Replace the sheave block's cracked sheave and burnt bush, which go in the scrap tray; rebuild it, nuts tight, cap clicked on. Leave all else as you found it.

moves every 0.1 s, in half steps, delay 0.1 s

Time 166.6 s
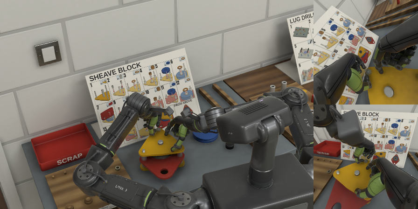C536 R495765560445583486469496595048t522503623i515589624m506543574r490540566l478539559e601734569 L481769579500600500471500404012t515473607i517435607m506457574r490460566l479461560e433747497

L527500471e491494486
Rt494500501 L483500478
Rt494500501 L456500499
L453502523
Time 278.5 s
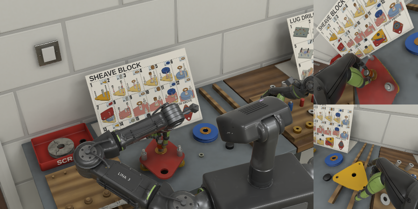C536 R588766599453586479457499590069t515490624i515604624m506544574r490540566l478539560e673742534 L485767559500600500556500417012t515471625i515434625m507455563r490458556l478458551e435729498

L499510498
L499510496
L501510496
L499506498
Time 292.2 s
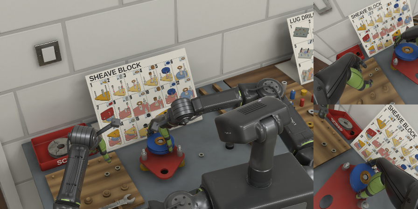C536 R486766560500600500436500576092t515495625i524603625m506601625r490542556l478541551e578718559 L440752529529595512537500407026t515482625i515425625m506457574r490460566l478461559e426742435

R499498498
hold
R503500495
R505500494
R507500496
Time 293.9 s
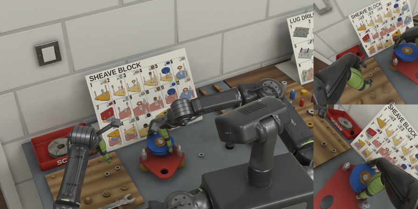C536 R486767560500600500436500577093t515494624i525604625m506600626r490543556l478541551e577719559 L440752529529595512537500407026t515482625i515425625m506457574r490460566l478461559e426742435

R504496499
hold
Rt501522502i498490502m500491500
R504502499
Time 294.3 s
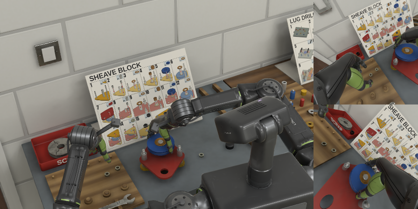C536 R486767560500600500436500577093t515494624i525604625m506600626r490543556l478541551e578719559 L440752529529595512537500407026t515482625i515425625m506457574r490460566l478461559e426742435

R504506499
R504510499
R504510499
R504510499
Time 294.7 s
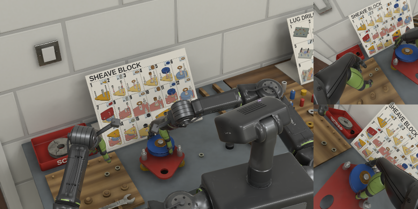C536 R486768560500600500436500577093t515494624i524604625m506600626r490543556l478541551e578719560 L440752529529595512537500407026t515482625i515425625m506457574r490460566l478461559e426742435

R504508499
R504508499
R504508499
hold
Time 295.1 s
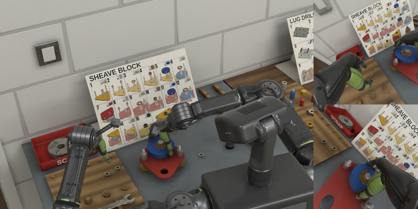C536 R486771560500600500436500577093t515493624i524604625m506600626r490543556l478541551e578721560 L440752529529595512537500407026t515482625i515425625m506457574r490460566l478461559e426742435

hold
hold
Rt497496499i501505498m500509499
Rt497499500
Rt497503501m501509499
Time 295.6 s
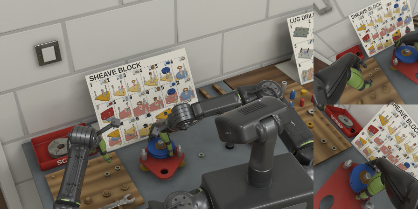C536 R486771560500600500436500577096t515491624i524605625m506603626r490543556l478541551e578721560 L440752529529595512537500407026t515482625i515425625m506457574r490460566l478461559e426742435

Rt497503501i500505498m500506499
Rt497500499i500505498m500503500
Rt497494497m500500501
Rt497489495
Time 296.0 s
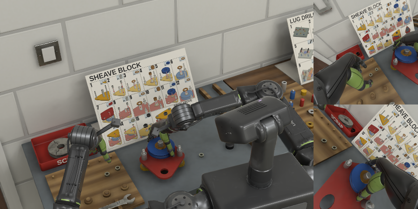C536 R486771559500600500436500577096t511490623i525608623m506611625r490543556l478541551e577721560 L440752529529595512537500407026t515482625i515425625m506457574r490460566l478461559e426742435

R502500499t500490496i500499500
Rt502497499i498499500m499500499
Rt503502502i498500500m498500499
Ri496503498
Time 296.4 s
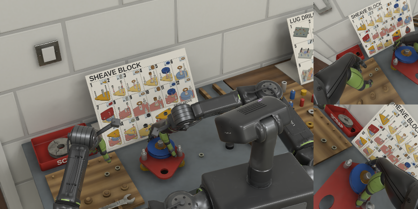C536 R486772560500600500436500577096t510481620i524606624m506610625r490543556l478541551e577721560 L440752529529595512537500407026t515482625i515425625m506457574r490460566l478461559e426742435

Rt501503502i496504498
R502494499i497505498
R502478499i500506497
R504460499i502504498
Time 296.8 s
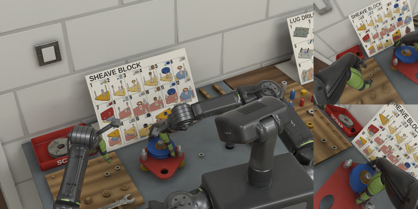C536 R486771560500600500436500577096t512485622i519609623m504610625r490543556l478541551e577721560 L440752529529595512537500407026t515482625i515425625m506457574r490460566l478461559e426742435

R514444504t500501500i502500500
R524440509i501500500
R533460513
R536484514
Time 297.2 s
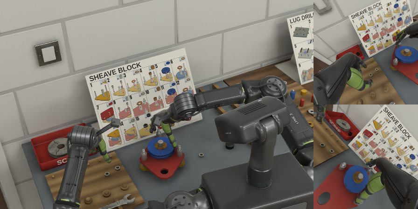C536 R490760561500600500436500577096t512486622i521607624m504610625r490543556l478541551e582715560 L440752529529595512537500407026t515482625i515425625m506457574r490460566l478461559e426742435

R526498509i500502499
hold
R502498499
hold
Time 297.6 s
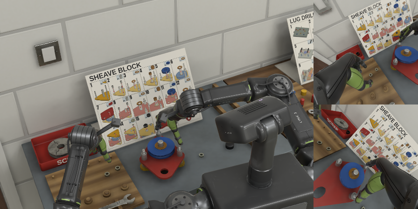C536 R493760563500600500436500577096t512486622i521606624m504610625r490543556l478541551e585715561 L440752529529595512537500407026t515482625i515425625m506457574r490460566l478461559e426742435

hold
Ri499503499m499493501
Rt501501501i497502499m499466496r500500501l500500501
Rt502501501i495501499m501442475r500498504l500500502
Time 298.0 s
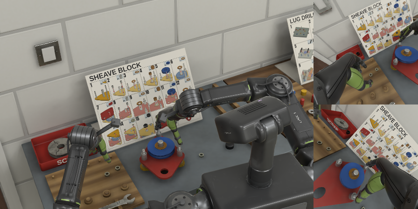C536 R493760563500600500436500577096t512486622i520606624m504605625r490543556l478541551e585715561 L440752529529595512537500407026t515482625i515425625m506457574r490460566l478461559e426742435

Rt503501501i496499500m502447456r500496505l500499503
Rm500469456r500499504l501499504
Ri498499500m501490474r500500503l501498506
Ri499499500m501497492r500500502
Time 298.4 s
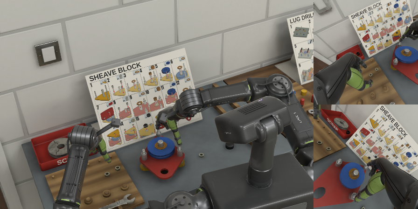C536 R493760563500600500436500577072t515488623i516606624m505544578r490541561l479540556e585715561 L440752529529595512537500407026t515482625i515425625m506457574r490460566l478461559e426742435

Rm501500497r500500502l500499504
Rr500500502
Rr500500502
R511496503499500502500t500502501i500499501r500500502 L511498503t500510500i500490500
R528492510497500505500r500500502 L526498511t500522500i500478500
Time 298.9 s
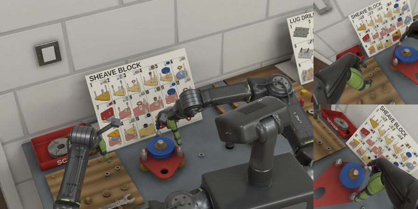C536 R493760563500600500436500577072t515488623i516605624m506544575r490540564l478539560e585715561 L440752529529595512537500407026t515482625i515425625m506457574r490460566l478461559e426742435

R554492519496502507500 L551500522501500498500t500527499i500474499
R580494530494504508500 L575502533i500482498
R597496537491506511500 L590502541501500496500
R607498541491506513500 L598502545503500495500
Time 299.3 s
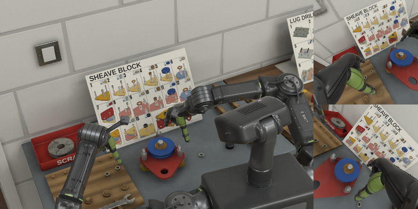C536 R503759566495600497437499578069t515490624i516604624m506544575r490540566l478539560e597717564 L449753534530595512537500407066t515508624i515397625m506457574r490460566l478461559e425741440

R607498542491506513500 L598504545503498495500
R607498541491506511500 L598504545
R606498539491506511500 L598504545503500495500e501480592
R606500539491506511500 L598504545503500495500e508474594
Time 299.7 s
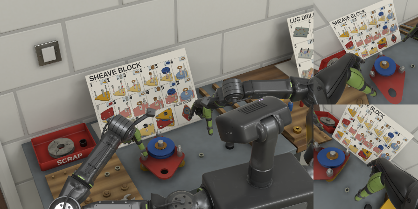C536 R525759575485599491441498581069t515490624i516604624m506544575r490540566l478539560e623723565 L470754544533594513538500408067t515510624i515401626m506457574r490460566l478461559e423738457

R607498541491506511500 L597502544503500495500
R607500542491506513500 L599502543503500495500
R607500541491506513500 L599504545
R607500541491506511500 L598504545503500495500
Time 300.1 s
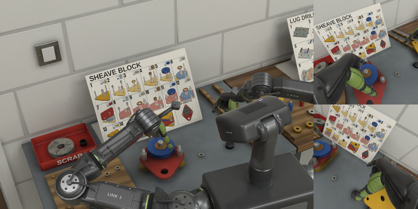C536 R548759584476596486445498583069t515490624i516604624m506544575r490540566l478539560e647731558 L491755554536592515538500408067t515510624i515401626m506457574r490460566l478461559e426733478

R607498541491506511500 L596504546
R605498541491506513500 L595504544503498495500e555484596
R602504540491506513500 L597504544503498495500e561482590
R600514539491506513500 L597504544503500495500e566486584
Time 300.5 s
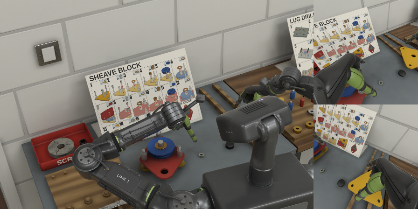C536 R570759592466592481449499586069t515490624i516604624m506544575r490540566l478539560e664738546 L512756564539591516538500408067t515510624i515401626m506457574r490460566l478461559e436730500

R585532531493504511500 L595504544503500495500
R556558520493504511500 L593504545505500494500
R528568510494504508500 L593504545
R511554501495504506500 L593502545503498495500e585492560
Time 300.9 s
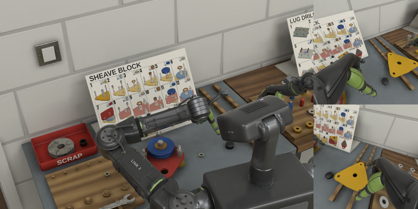C536 R589769599456587477452500588069t515490624i516604624m506544575r490540566l478539560e673743535 L536757576542589518538500408067t515510624i515401626m506457574r490460566l478461559e456728521

R501530498 L591508543503498495500
R499510496 L588522540505500494500
R497500497500500500500 L573542532505500494500
L544562520503500495500
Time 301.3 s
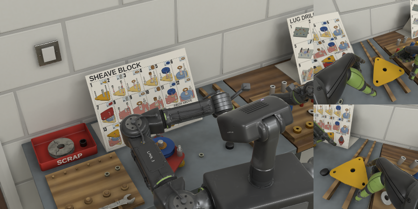C536 R589774599454586476453500588069t515490624i516604624m506544575r490540566l478539560e673744534 L554760585545588519539500408067t515510624i515401626m506457574r490460566l478461559e469728529

L519566509503500495500e516536512
L504550501e504530505
L499526496e501516502
L499510496
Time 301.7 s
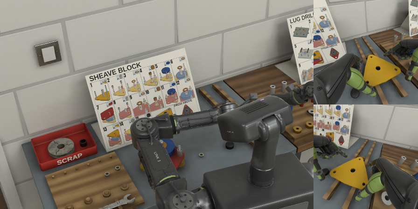C536 R589775599454586476453500588069t515490624i516604624m506544575r490540566l478539560e673744534 L560773588547586520539500408067t515510624i515401626m506457574r490460566l478461559e474736532

hold
hold
hold
hold
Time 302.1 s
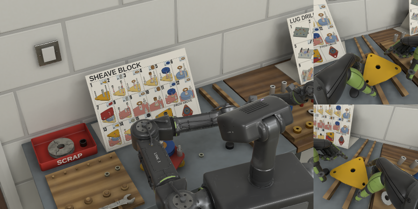C536 R589775599454586476453500588069t515490624i516604624m506544575r490540566l478539560e673744534 L560774588547586520539500408067t515510624i515401626m506457574r490460566l478461559e474736532

hold
L497498497
R497496497 L495498497
R495496497 L493498498
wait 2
